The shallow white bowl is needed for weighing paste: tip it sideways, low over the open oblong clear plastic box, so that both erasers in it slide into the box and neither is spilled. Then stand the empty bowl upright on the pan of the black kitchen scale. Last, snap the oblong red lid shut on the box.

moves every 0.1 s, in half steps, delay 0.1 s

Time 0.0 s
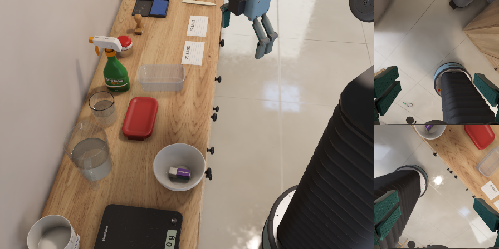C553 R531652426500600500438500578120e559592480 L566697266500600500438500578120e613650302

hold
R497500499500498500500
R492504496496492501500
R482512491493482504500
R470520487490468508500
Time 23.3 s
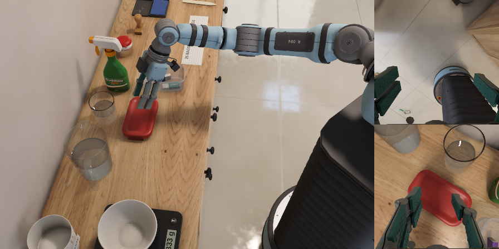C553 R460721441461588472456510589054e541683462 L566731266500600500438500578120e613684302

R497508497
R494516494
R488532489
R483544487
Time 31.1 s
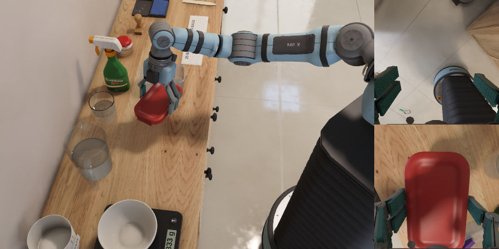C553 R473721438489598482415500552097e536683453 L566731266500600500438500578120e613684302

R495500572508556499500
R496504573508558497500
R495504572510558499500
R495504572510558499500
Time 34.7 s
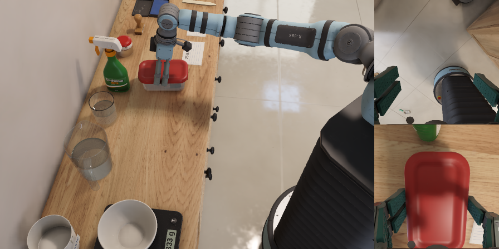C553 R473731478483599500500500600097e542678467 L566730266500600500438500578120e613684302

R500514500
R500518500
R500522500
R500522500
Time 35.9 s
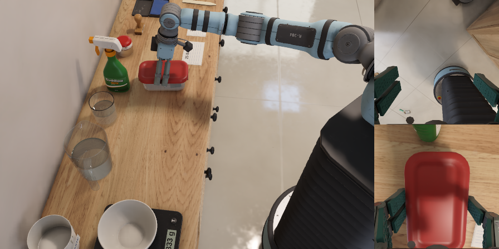C553 R473731479482598498500502600097e543678469 L566730266500600500438500578120e613684302

hold
hold
hold
hold
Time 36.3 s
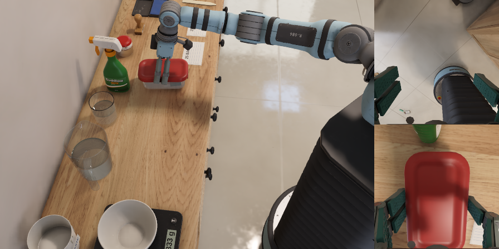C553 R473730479481598498500502600097e543677469 L566730266500600500438500578120e613684302

R502504499
R502508499
R502510499
R500510500500500500523
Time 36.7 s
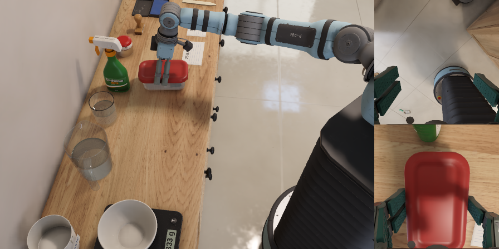C553 R473731479482598498500502600097e543677469 L566730266500600500438500578120e613684302

hold
hold
hold
R502500499
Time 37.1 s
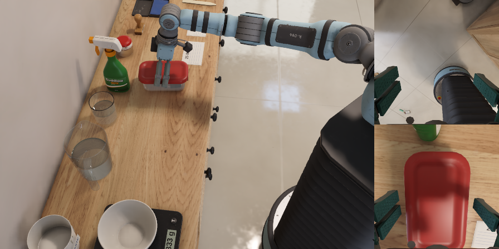C553 R473732479482598498500502600120e543678468 L566730266500600500438500578120e613684302

hold
R502496499
R502486499
R504470501
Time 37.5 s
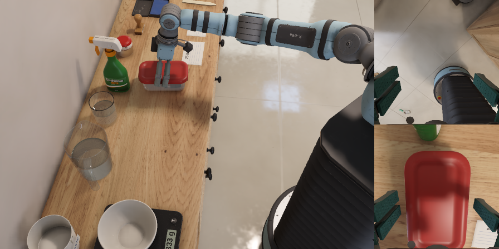C553 R473732478482598498500502600120e543678469 L566730266500600500438500578120e613684302

R509444501
R513422502
R515412501
R515410501
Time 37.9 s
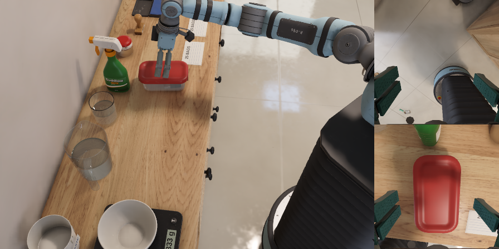C553 R475718479481598499500501600120e545673473 L566730266500600500438500578120e613684302

R511432501
R509456501
R504480501
hold
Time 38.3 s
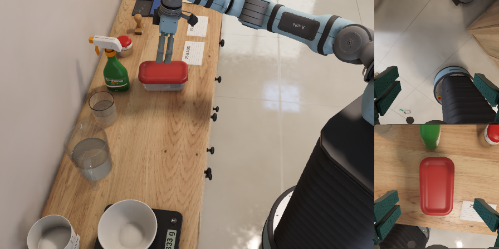C553 R477705479481598498500502600120e545667475 L566730266500600500438500578120e613684302

hold
hold
hold
hold
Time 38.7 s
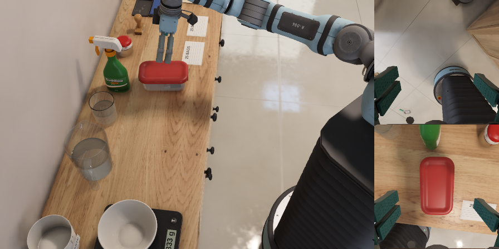C553 R477705479482598498500502600120e544667474 L566730266500600500438500578120e613684302

hold
hold
hold
hold
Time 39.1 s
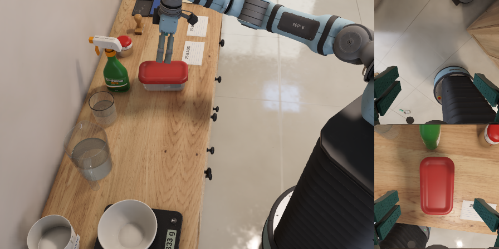C553 R477705479482598498500502600120e544667474 L566730266500600500438500578120e613684302

done
